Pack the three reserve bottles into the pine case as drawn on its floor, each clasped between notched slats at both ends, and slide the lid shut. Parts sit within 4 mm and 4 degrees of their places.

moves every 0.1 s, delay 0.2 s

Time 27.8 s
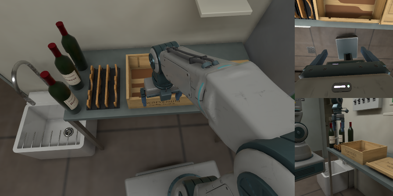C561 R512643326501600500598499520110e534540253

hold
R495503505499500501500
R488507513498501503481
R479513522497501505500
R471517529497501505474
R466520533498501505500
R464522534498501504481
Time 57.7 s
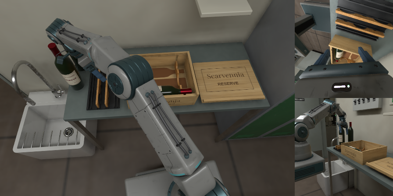C561 R448659369547588492466526591096e488594318

R460519481510486494500
R463519483510486494504
R466516487511486493500
R469513490512487493500
R472509495512487493500
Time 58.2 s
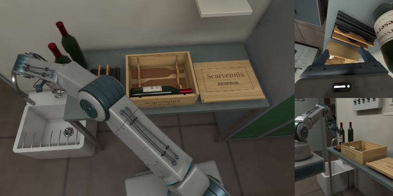C561 R427668359555580522446514583100e471599306

R475507498511487493500
R478504501512487493500
R479502503512488493500
R481500506512488493500
R483499508513488493500
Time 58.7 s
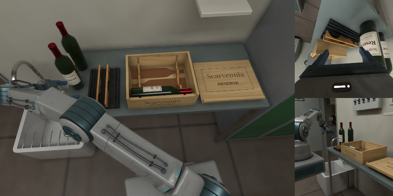C561 R413672357556565552429505570100e459608294

R485497509513488493500e492510490
R485496510513488493500
R485497511513488493500
R485497511513488493500
R486498513513488493500
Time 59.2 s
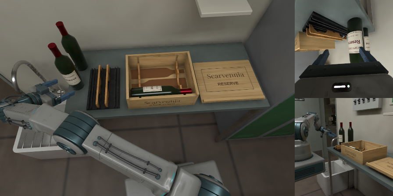C561 R404671361548543576416500554100e453615288

R487500515512489493500
R491503515509492495500
R496505514506494497500
R499504509
R500502503501499499500
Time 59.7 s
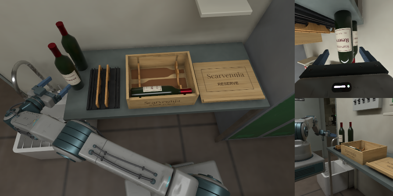C561 R397671368537521591407500537100e450622284

hold
hold
R506502511
R511505522
R515506530501500500500
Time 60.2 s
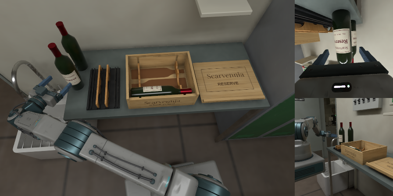C561 R397672370535519592407501536100e450624284

R514506530
R512506527
R509505522
R505502513
R502501504
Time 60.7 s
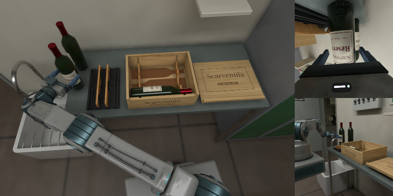C561 R403675385535518592407501536100e453628291

hold
R500500499500500500460
R500500500500500500460
R500500500500500500460
R500500500500500500490
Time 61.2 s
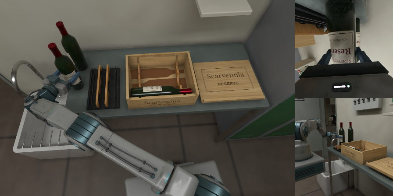C561 R404676387535518592407501536073e453630293

R500500500500500500490
R500500500500500500490
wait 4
R502486501499500501500
R506472502498500503500
R517459507496501507500
R529458509493502512500e525434512
R535466512491502514500
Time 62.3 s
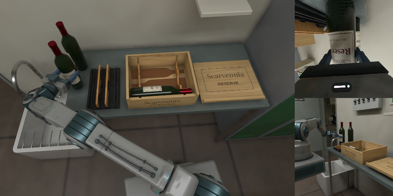C561 R404672387535521591406500535073e454623293

R535474512490502515500
R535480512490502515500
R535482511491502515500
R536485510492501515500
R537488509492502516500
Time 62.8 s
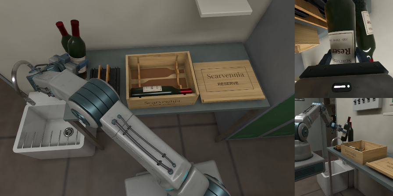C561 R421658394529546584410484540073e470592300

R537491508492502516500
R538493508493502516500
R538496507494502517500
R538498506495502517500
R538501505495502517500
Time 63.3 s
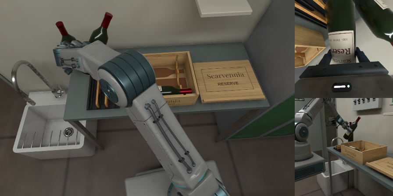C561 R441654400514566573418466546073e491575305

R539503504495503517500
R540503504495504517500
R540503503496504517500
R541503502497505517500
R542504501498506517500
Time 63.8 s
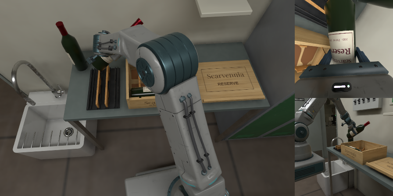C561 R461657404494576565435448555073e511566307

R543503499499507516500
R543503497500509515500
R542503495501511515500
R541503494502512514500
R540504493503513512500
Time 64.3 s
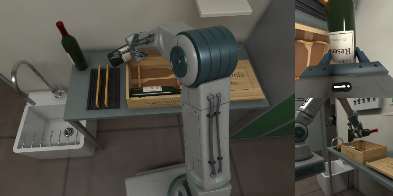C561 R484661405477575563461434564073e525561306

R538505494503512511500
R530510495502509508500
R521512497501506505500
R509507498501503502500
hold
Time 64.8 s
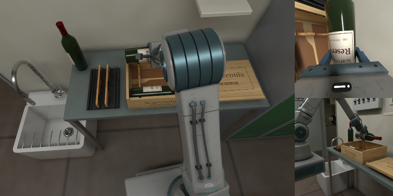C561 R504666403475567570491427568073e519561303

hold
hold
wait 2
R500496498
R500496497
hold
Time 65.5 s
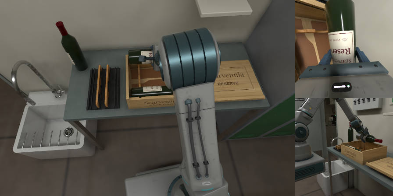C561 R506669403476567570493427568073e518562305

R501496499501500501500
hold
hold
R500508498
R500521498
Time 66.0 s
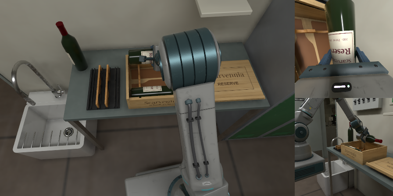C561 R506669403476567571494426567073e518562305

R500530498e483520517
R500530499
R500529499
R500526499
R501520500
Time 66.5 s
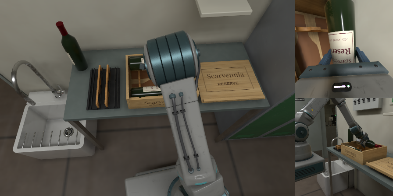C561 R506682403475566571494426567073e512570311

R501513500
R501509500
R500510501500500501510
R500506500500500501505
hold
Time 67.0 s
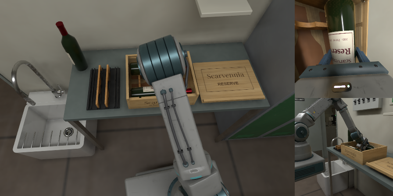C561 R506693403475566570494426567073e508578318

hold
hold
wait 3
R500502500
hold
hold
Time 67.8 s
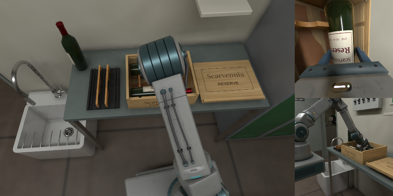C561 R506694403475566571494426567078e508580319

R504492490
R505481482
R500466483500502502500
R490458491499504505504
R478457502499506510500
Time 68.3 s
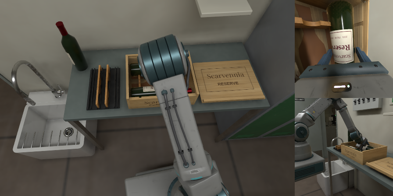C561 R507690400475566571495426567078e508576316

R469461511499509513508
R463467517498510514500
R460471519497510514503
R458475519497509515500
R455480518497508516504
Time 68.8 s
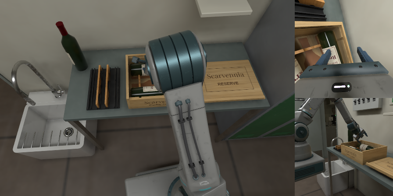C561 R495670401473563572517429568086e512563305

R452486516497506517500
R450492513496503517504
R449498509496501518500
R448503506496499518503
R448505502496498518500
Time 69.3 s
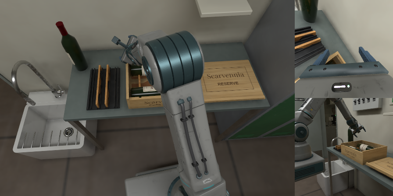C561 R470661410464559572545443569097e512565307

R450506499496498517500
R452505496496498517500
R455504494496499518500
R458503492495500518500
R459503489495500518500
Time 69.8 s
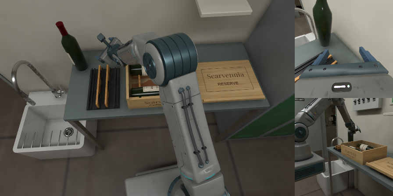C561 R442663410445551566558466574100e511575316

R459504490495500517500
R461507493496501516500
R468510499497501511500
R478511503499500506500
R489506503500500503500
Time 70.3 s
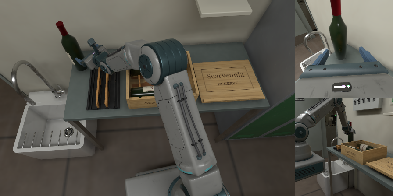C561 R420666405431537562565494576100e507585322

R497502501
hold
hold
hold
hold
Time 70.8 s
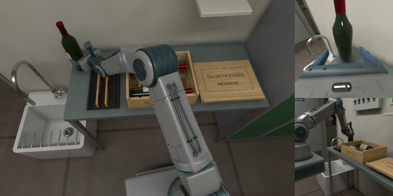C561 R414668406429534562566498576100e504590325

hold
R500499500
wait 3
R492504508
R483509516
R478513521
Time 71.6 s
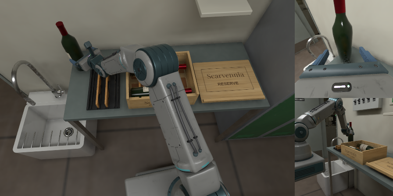C561 R414668406429534562565498576100e504590325

R478511521
R480509519
R484508515
R491504509
hold
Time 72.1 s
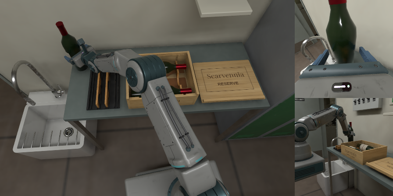C561 R403674416429534562565498576100e498605329

R500499500
R500500500500500500460
R500500500500500500460
R500500500500500500460
R501499500500500500490
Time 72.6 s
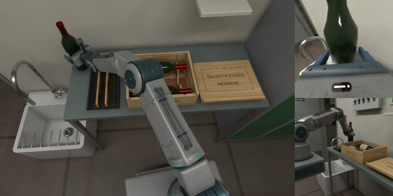C561 R401675417429534562565498576079e496608329

R501499500500500500490
R501499500500500500490
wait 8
R502485499
R505471498500500498500
R514458494500499492500
R525456489500499487500
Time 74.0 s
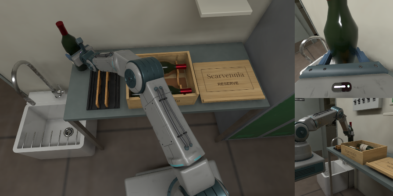C561 R401674417430536561565498576073e497607329

R531464487500499484500
R531471487501499483500
R530476487500499483500
R531477487500499484500
R533479487500499483500
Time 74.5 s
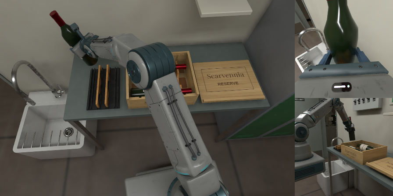C561 R416657412442555560561481577073e501585320

R535481487499499483500
R537483486498498483500
R541485487498497483500
R544489487497496484500
R546492487496496484500
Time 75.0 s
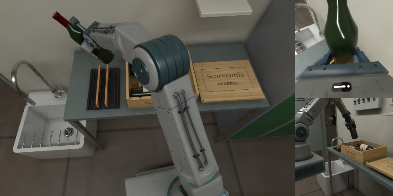C561 R434649406462572557550465579073e506571310

R550496487494496484500
R553499487493495485500
R554504486492494486500
R554506486491493487500
R552508485490493488500
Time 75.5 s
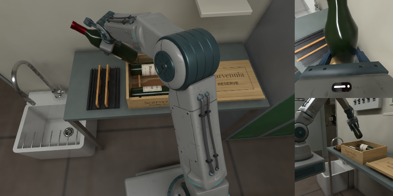C561 R461649400481586547532461586073e517564307

R552509485489492489500
R552511483488492490500
R550513482488491491500
R549515482487491491500
R547516482486491492500
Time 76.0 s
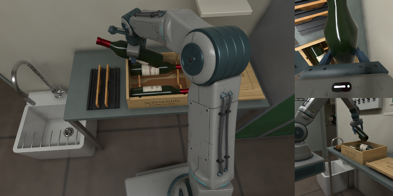C561 R488656393495596527512474596073e530562307

R546518483487492492500e520509510
R543519483488492493500e518510511
R531518487491494495500
R519516492494496497500
R508508496
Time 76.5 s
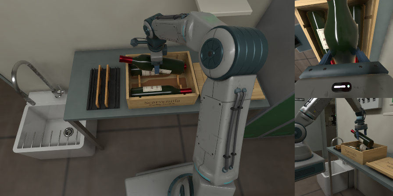C561 R512667385507600504494496600073e540565312

hold
hold
R500495499500500499500
hold
R501498500
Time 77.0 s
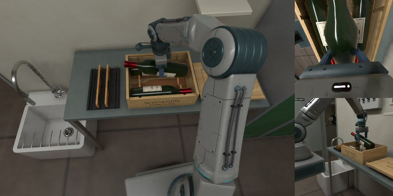C561 R515671383508600501492500600073e542568314

R501506500
R502514500
R501520499
R501521499
R500518499
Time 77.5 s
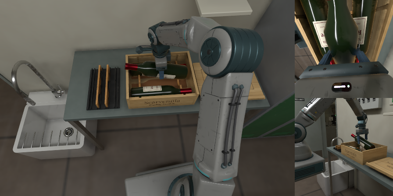C561 R516677384508600501492500600073e542569316

R500514499500500499500
R500509499
R500509499500500500510
R501504500500500500505
hold
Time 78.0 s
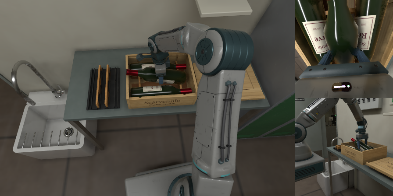C561 R516687383509600500492500600073e541574320

hold
hold
hold
R496492499499500502500
R490481499499500505503
R477474498499500510500
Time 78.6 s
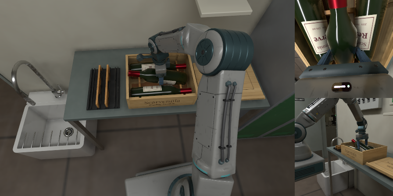C561 R516687384509600501492500600078e541574320

R465474497499500514500
R457477498499500516500
R454481498499500516487
R454485498499500514500
R456489498500500510480
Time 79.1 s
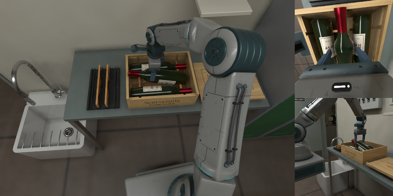C561 R502675382490599499492500600081e544571317

R464495499500500506500
R474501499
R486503499
hold
hold
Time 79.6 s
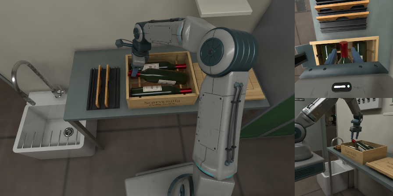C561 R482671381474597498492500600048e541573319

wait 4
R500500500
hold
hold
R501508501
R503516501
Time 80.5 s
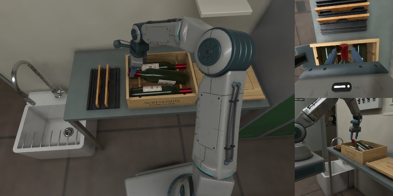C561 R480671381474597498492500600048e541573319

R501519501
R499516500
R499510499
hold
hold
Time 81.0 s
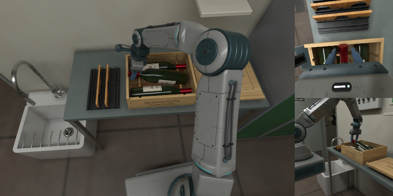C561 R481678381474597498492500600048e540576322

R500499501500500500460
R499500501500500500460
R499500500500500500472
hold
hold
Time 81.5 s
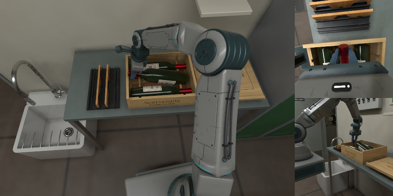C561 R481679381474597498492500600028e540577322

hold
R501497500500500501500
R502494500
R505496500
R508501500500500498500
R507506500500500496500
R503508500501500495500
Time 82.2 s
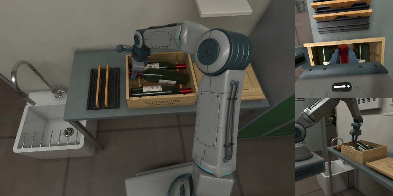C561 R482679381473596498492500600028e542576322

R501509500501500494500
R501510500501500493500
R501514500500500492500
R501517500500500491500
R501517500501500490500
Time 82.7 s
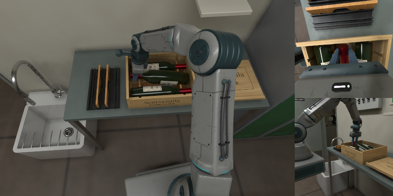C561 R483684381482598499492500600028e538577323

R501516500501500491500
R501513500501500493500
R501511500500500494500
R501508499500500496500
R502506499501500497500
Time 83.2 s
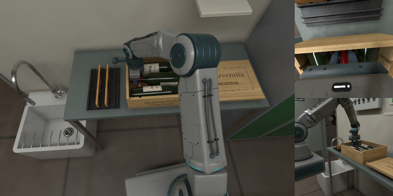C561 R483693382497600500492500600028e527581325

R502504500500500498500
hold
hold
hold
R501501500500500500514
hold
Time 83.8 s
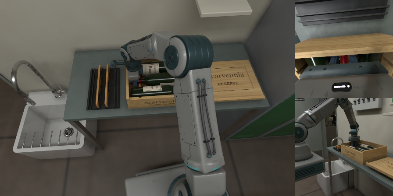C561 R483696381501600500492500600028e524583326

R501500500
hold
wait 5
R499501500
hold
R500500500
